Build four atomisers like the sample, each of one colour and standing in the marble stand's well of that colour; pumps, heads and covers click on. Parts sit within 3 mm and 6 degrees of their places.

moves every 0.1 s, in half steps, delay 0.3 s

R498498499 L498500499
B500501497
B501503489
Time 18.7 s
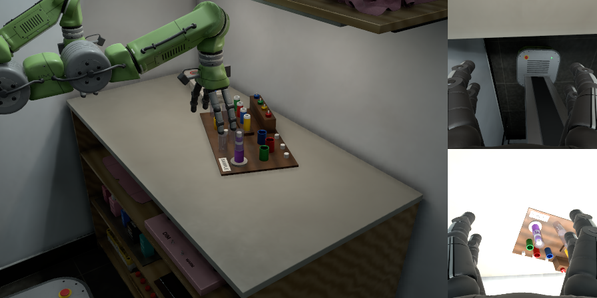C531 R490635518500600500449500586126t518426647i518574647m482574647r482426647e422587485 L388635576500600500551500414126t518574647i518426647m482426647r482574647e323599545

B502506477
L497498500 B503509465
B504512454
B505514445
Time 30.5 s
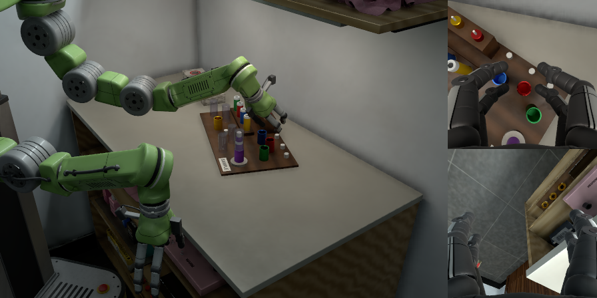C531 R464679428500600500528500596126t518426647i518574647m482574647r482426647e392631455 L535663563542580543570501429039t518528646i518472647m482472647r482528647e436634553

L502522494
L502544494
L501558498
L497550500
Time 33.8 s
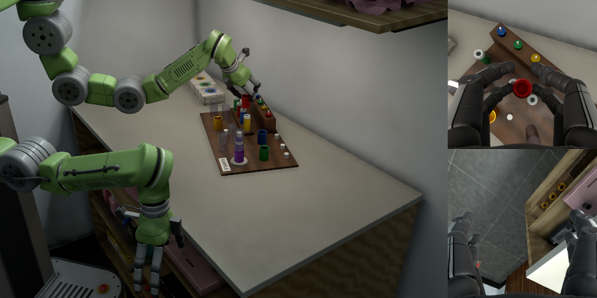C531 R463679428500600500528500596126t518426647i518574647m482574647r482426647e392631455 L515654607538580547578500437020t518518647i518482646m482480647r482520647e424641572

L452492604502490501500
L450496602500492500500r500492498
L450496602500492500500m500508497
L450496602500492500500r500492497
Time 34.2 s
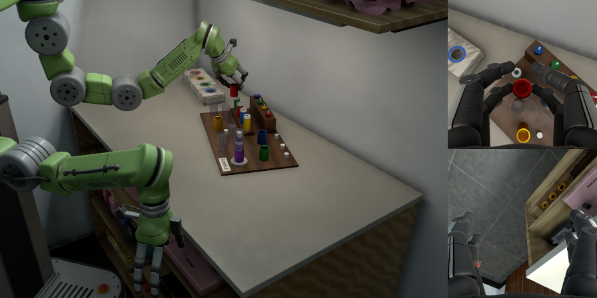C531 R463679429500600500528500596126t518426647i518574647m482574647r482426647e392631455 L505653629535580549582500442020t518518647i518482646m482480647r482520647e419643580

L450496602502490501500
L450498602502490501500m500509497r500491497
L450498600500492500500
L449498601501492498500r500491497
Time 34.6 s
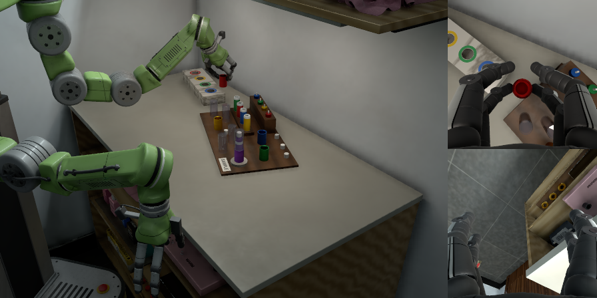C531 R463679429500600500528500596126t518426647i518574647m482574647r482426647e392631455 L497653647533580550584500446020t518518647i518482646m482480647r482520647e417643587

L450498602501492498500m500510497r500490497
L450500602502492501500
L452498601502492501500
L450502600500490500500m500511497
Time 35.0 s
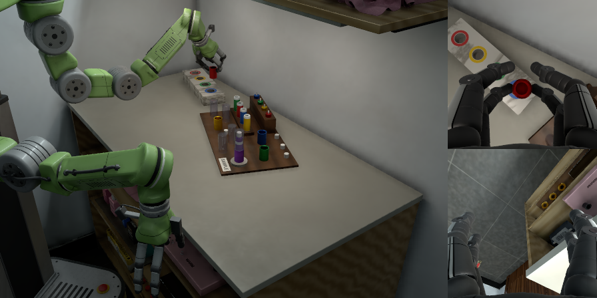C531 R463679429500600500528500596126t518426647i518574647m482574647r482426647e392631455 L487653669529580553587500451020t518518647i518482646m482480647r482520647e414642596

L450502600501492498500r500489497
L450504600501492498500
L450510600501492498500m500511497
L450516600503492500500m500512497r500488496
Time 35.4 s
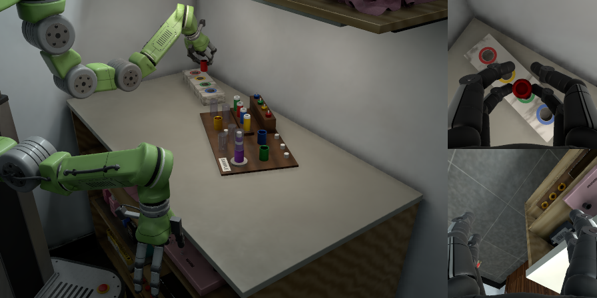C531 R463679429500600500528500596126t518426647i518574647m482574647r482426647e392631455 L476654693525580554590500457020t518518647i518482646m482480647r482520647e412638609

L461528578503494500500
L479540539
L493538510
L498520496m500513496r500487496
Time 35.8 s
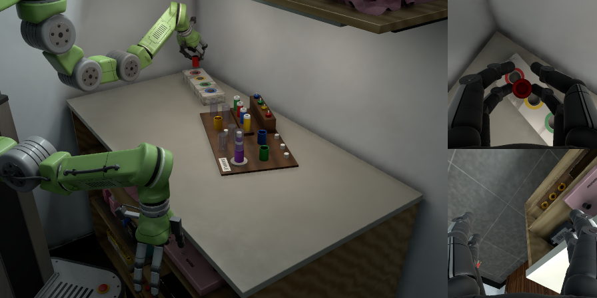C531 R463679429500600500528500596126t518426647i518574647m482574647r482426647e392631455 L467657711523580556592500462020t518518647i518482646m482480647r482520647e411635617

hold
hold
hold
Lm500514495r500486495
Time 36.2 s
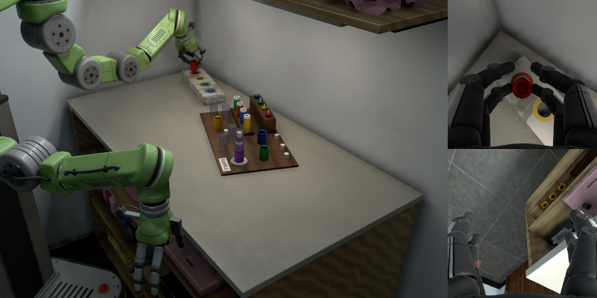C531 R463679429500600500528500596126t518426647i518574647m482574647r482426647e392631455 L466663713523580556593500462020t518518647i518482646m482480647r482520647e409637618

hold
L500496497
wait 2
Lr500485495
Lm500515494
